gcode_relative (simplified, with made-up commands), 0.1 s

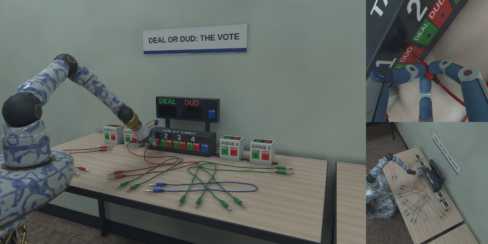R 705 -71 50, 67 -12 -73, -74 -9 -67, 8, tips 0 -10 142, 12 5 144, -12 4 144. Base. Camera -569 -875 489, 88 43 -21, 44 -90 -2

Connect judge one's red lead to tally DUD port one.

G91 G1 X0.0 Y0.0 Z0.0 A0.0 B0.0 C0.0 S0.0
